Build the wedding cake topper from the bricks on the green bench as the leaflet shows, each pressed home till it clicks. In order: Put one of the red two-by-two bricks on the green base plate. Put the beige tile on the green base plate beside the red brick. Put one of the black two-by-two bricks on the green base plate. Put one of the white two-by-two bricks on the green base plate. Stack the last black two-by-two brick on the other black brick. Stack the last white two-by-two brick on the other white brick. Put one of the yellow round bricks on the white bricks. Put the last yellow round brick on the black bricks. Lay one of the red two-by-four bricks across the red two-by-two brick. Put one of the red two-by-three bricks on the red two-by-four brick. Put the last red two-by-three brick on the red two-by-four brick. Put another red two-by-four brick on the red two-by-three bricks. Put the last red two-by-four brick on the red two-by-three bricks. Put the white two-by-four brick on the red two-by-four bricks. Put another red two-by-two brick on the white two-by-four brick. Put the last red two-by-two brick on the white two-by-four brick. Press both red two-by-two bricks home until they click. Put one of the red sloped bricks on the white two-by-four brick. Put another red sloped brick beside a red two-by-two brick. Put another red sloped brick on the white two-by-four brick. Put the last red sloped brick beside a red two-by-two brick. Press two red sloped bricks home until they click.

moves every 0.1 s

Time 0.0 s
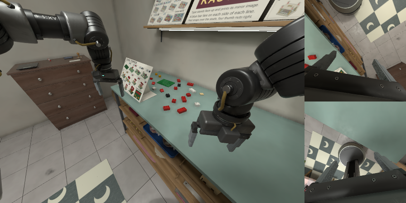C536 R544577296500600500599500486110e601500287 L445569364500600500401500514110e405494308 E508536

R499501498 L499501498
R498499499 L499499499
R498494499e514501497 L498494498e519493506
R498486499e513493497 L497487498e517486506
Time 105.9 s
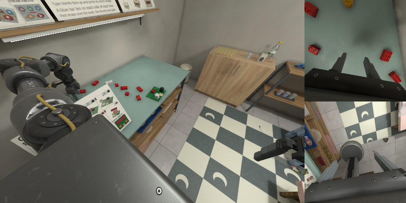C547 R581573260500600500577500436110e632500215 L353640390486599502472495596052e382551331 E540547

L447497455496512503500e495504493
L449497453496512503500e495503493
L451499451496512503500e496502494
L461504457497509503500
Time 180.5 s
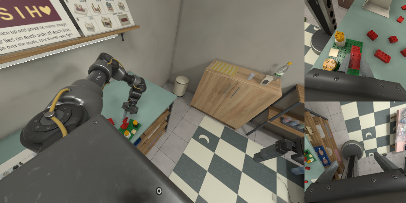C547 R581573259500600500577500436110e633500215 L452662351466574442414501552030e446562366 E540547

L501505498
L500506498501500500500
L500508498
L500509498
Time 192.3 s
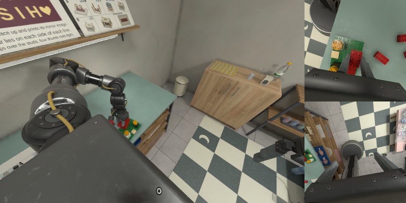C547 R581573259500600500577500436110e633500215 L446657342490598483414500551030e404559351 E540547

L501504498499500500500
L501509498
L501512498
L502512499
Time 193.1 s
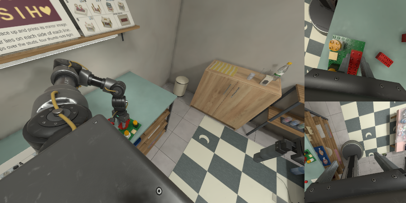C547 R581573259500600500577500436110e633500215 L446663342490598482414501551030e406561352 E540547

L502504498
L501505498
L501506498
L501507499
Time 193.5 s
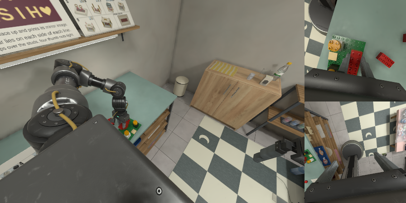C547 R581574259500600500577500436110e633500215 L446664342490598482414501551030e406562352 E540547

L501508499
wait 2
L501503499
L502501499500500500510
L502500498
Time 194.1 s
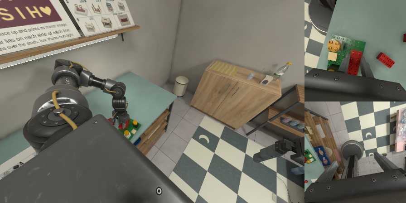C547 R581574259500600500577500436110e633500215 L446664342490598482414501551030e406562352 E540547

hold
hold
L502498498
L502490499
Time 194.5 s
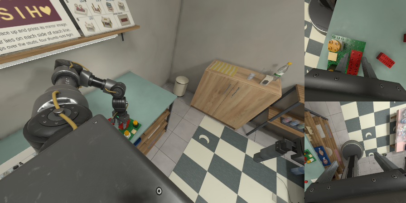C547 R581573259500600500577500436110e633500215 L446664342490598482414501551040e406562352 E540547

L500481503499503500512
L491473513498513498500
L478471523497524497500
L461478529498528496500
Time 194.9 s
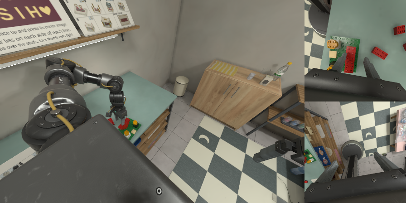C547 R581574259500600500577500436110e633500215 L442655347490598482424504564052e401558349 E540547

L447490528500528495500
L438499523502526494500
L435501517504527493500
Re487492520 L433503512505529493500e460491451
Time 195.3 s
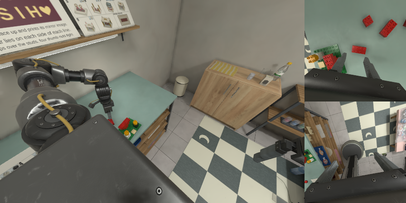C547 R581573259500600500577500436110e633500215 L419653357492599487453508588052e385553334 E540547

L434506507506529493500
L436510507507523494500
L438513508506516495500
L449518508505509497500
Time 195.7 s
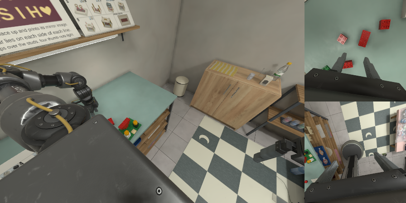C547 R581573259500600500577500436110e633500215 L393656361498600496484504599052e374549318 E540547

L462521507
L480521504502501500500
L492517501501500500500e508511515
L500510499
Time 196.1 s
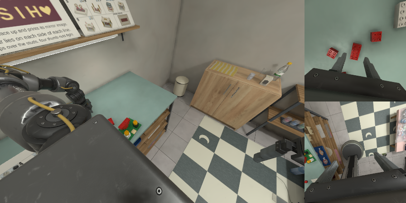C547 R581573259500600500577500436110e633500214 L382664363500600499487501599052e373550317 E540547

hold
L502500498
hold
hold
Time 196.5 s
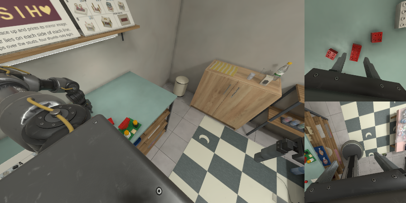C547 R581573259500600500577500436110e633500215 L382664363500600499487501599052e373550317 E540547

L503508498500499500500
L503515498
L502521498
L502522498e518507528
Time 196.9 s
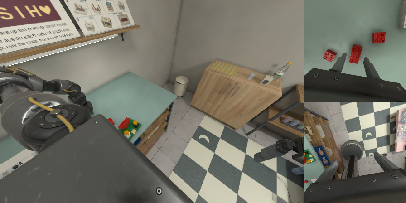C547 R581573259500600500577500436110e633500215 L382669363500600499487500599052e375551320 E540547

L502518498e518505527
L503512497e515506523
L502507498e513505519
L502504498
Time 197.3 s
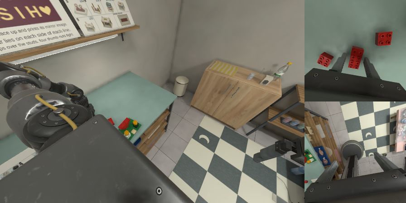C547 R581574259500600500577500436110e633500215 L382676363500600499487501599052e378552325 E540547

hold
hold
hold
L502499498500499500460
L502499498500499500460
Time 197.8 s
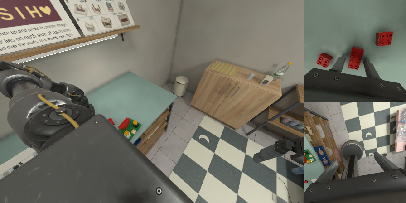C547 R581574259500600500577500436110e633500215 L382676363500600500487500599052e379552326 E540547

L501499498500500500460
L501500498500500500462
hold
hold
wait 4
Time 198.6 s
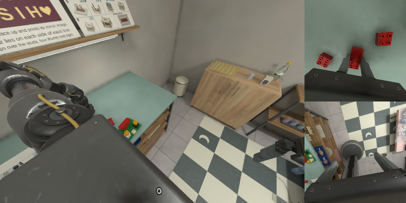C547 R581574259500600500577500436110e633500215 L382676363500600500487500599030e379552326 E540547

L502492498
L504481497500499500500
L513466497500496500500
L524458495500491500500
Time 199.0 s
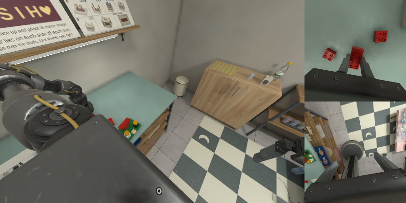C547 R581573259500600500577500436110e633500215 L383670363500600500485500599030e376550321 E540547

L541464493499485500500
L555478492499481499500
L564487492499479499500
L565489492499478500500
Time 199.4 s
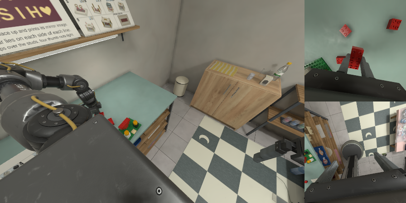C547 R581574259500600500577500436110e633500215 L405658360500600500459500591030e375549320 E540547

L564489492499478500500
L563489491499478500500
L563489490499478500500
L563489491500478500500
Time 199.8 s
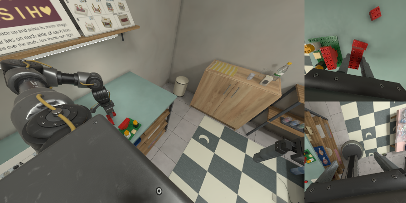C547 R581573259500600500577500436110e633500215 L429653358500600500434500575030e383552332 E540547

L564489491500477500500
L561491491499478500500
L551499492499482500500
L537509494499487500500
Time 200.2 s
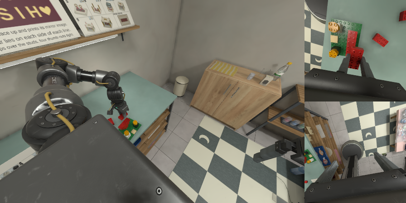C547 R581574259500600500577500436110e633500215 L450651355500600500417500555030e397556346 E540547

L521515496500492500500
L509515497
L502510497
hold
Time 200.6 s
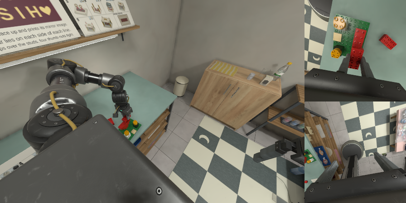C547 R581573259500600500577500436110e633500215 L454656355500600500414500551030e403559350 E540547

hold
hold
hold
hold
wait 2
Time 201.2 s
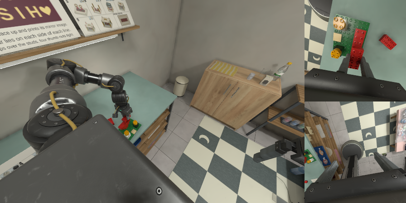C547 R581573259500600500577500436110e633500215 L453656355500600500414500551030e403559350 E540547

hold
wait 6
L503503498
L503506498499500500500
L503507498
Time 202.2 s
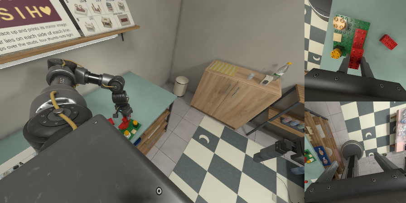C547 R581574259500600500577500436110e633500215 L454657355500600500414500551030e403560350 E540547

L502506498
L502505498
L501505498
L501505497
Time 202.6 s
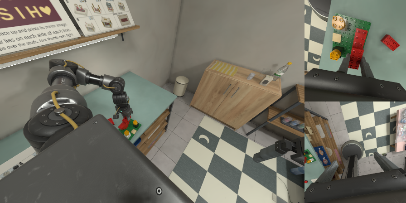C547 R581573259500600500577500436110e633500215 L454659354500600499414501551030e404561350 E540547

L500507497
L499510496
L499511496
L499510496498500501500
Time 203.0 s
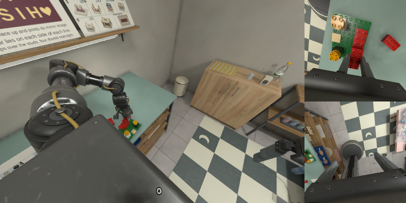C547 R581574259500600500577500436110e633500215 L453661355501600500414500551030e403561351 E540547

L499509496
hold
hold
L501505497499500500500
L502501498499500500510
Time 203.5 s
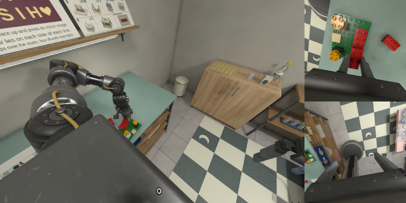C547 R581574259500600500577500436110e633500215 L453660355500600500414501551030e403561351 E540547

L502500499
hold
L503499498
L503498497
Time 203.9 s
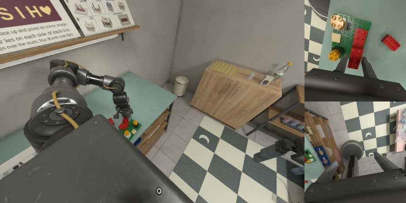C547 R581573259500600500577500436110e633500215 L454660355500600499414501551040e404561350 E540547

L503491498
L501483499501504500512
L500474501502517501500
L499470502502531503500
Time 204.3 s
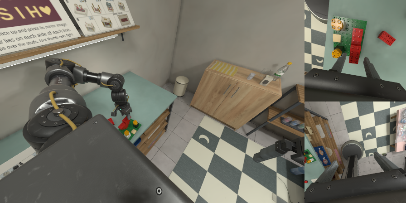C547 R581573259500600500577500436110e633500215 L454653355500600501422499563052e402559349 E540547

L499479504502540505500
L498492504502544505500e495494497
L493502502502547505500
L487503501501547504500
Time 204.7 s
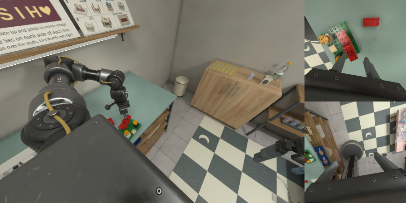C547 R581573259500600500577500436110e632500215 L451649357496600506473494596052e402556350 E540547

L478503497500546504500
L471502494500546503500
L465503492500547503500
L461506492501546504500
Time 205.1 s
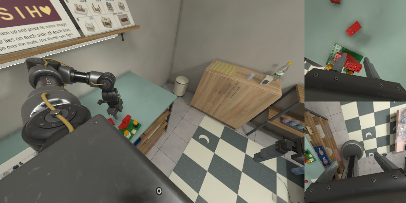C547 R581573259500600500577500436110e633500215 L439650356496600508536494593052e393555342 E540547

L455514495502545507500
L453522498502542509500
L462525501502533510500
L475524502502522509500
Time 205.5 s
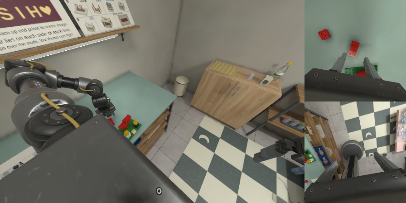C547 R581573259500600500577500436110e633500215 L422659356490598515577498563052e384552332 E540547

L490520501502511505500
L498516500
L501509499
L502504498
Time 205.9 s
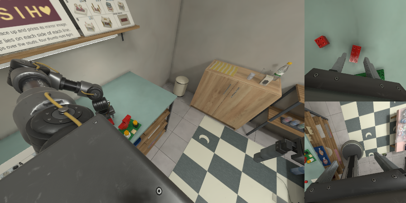C547 R581573259500600500577500436110e633500215 L419664357488598517581500558052e384554333 E540547

hold
hold
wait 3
L504500498
hold
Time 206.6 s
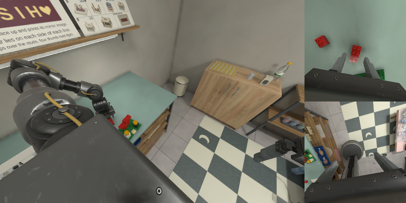C547 R581573259500600500577500436110e633500215 L419664357488598517581500559052e384554334 E540547

hold
hold
L502507499
L502515500500500501500
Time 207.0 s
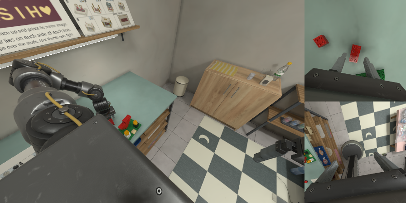C547 R581573259500600500577500436110e633500215 L420666357488598517581500558052e385554334 E540547

L502521500
L501522501
L500519500
L501513500
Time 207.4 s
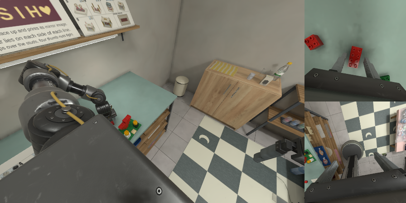C547 R581573259500600500577500436110e633500215 L419674357488598517581500558052e389557338 E540547

L502507498
L502504498
L502502498
hold
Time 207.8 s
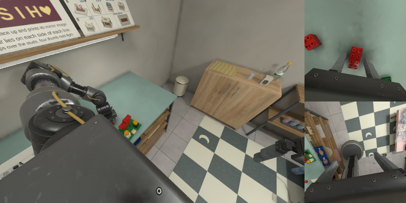C547 R581573259500600500577500436110e633500215 L419676358488598517581500558052e389558339 E540547

hold
L501500498499500500460
L501500498500500500460
L502500499500500500460
L502500499500500500460
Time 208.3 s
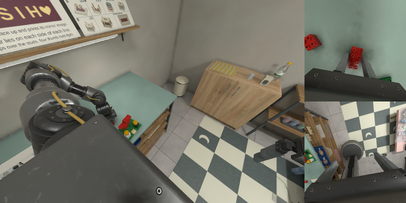C547 R581573259500600500577500436110e633500215 L419676358488598517581500558033e389558339 E540547

L502500499500500500467
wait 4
L502501498
hold
hold
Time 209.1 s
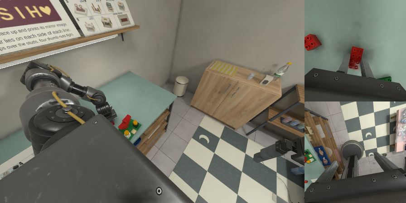C547 R581573259500600500577500436110e633500215 L419676358488598517581500558030e389558339 E540547

L502492498
L504480497499498500500
L508465494499489499500
L514456490498479497500
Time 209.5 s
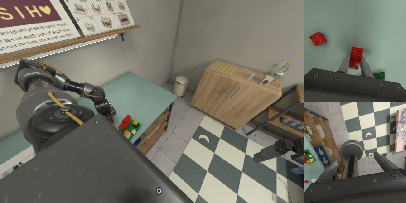C547 R581573259500600500577500436110e633500215 L421666356488598516576499565030e387555336 E540547

L519462487498467496500
L522475485497458496500
L524485485497454497500
L524488486496453497500
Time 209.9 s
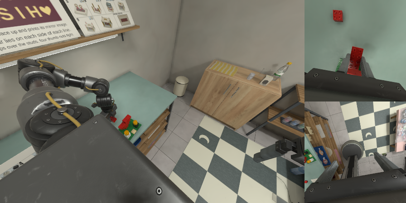C547 R581573259500600500577500436110e633500215 L428656352488599506530498595030e388555337 E540547

L524487486496452498500
L524486484497452500500
L524485484497452502500
Re487492520 L524486485497452503500e509498509
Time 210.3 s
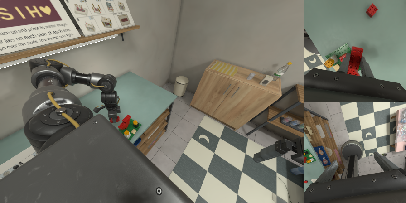C547 R581573259500600500577500436110e633500215 L437651347488599495466501594030e394556343 E540547

L524486486497452504500
L523488486497455505500
L519497486497461505500
L515506488498470504500
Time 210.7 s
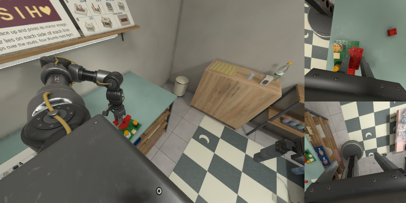C547 R581573259500600500577500436110e633500215 L444648342488598484420500561030e400556348 E540547

L509513492498483502500
L504515495499492501500
L502511497
hold
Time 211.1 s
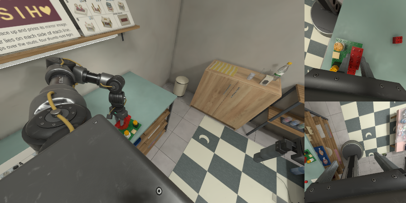C547 R581573259500600500577500436110e633500215 L445652340489598482414500551030e403558350 E540547

hold
hold
hold
hold
L501500499
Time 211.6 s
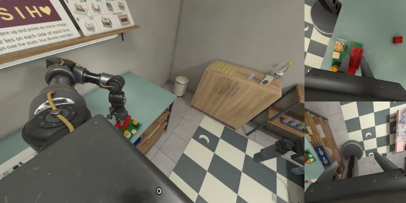C547 R581573259500600500577500436110e633500215 L445652340489598482414500551030e403558350 E540547

hold
hold
hold
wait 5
L502502498
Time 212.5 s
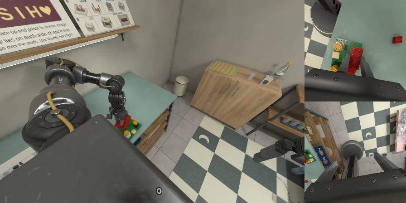C547 R581573259500600500577500436110e633500215 L445652341489598482414500551030e402558350 E540547

L502504498
L502509498500501500500
L502512498
L502512498
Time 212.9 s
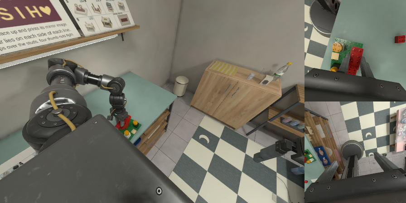C547 R581573259500600500577500436110e633500215 L445656340489598482415500552030e403559350 E540547

L502509499
L503506499
hold
L502503498
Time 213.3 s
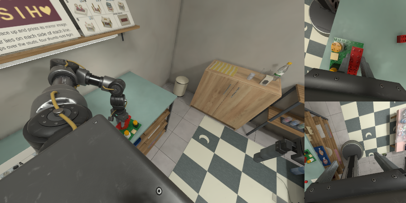C547 R581573259500600500577500436110e633500215 L446658341489598482415500552030e404560351 E540547

L502504498
L502506499
L502507500
L502509500
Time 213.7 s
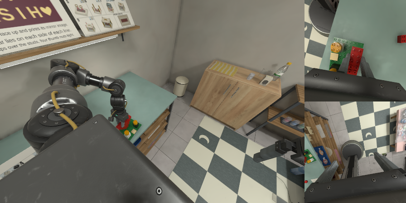C547 R581574259500600500577500436110e633500216 L445659342489598483415500552030e404561352 E540547

L502511501
L502512501500499500500
hold
hold
L502506500500500500500
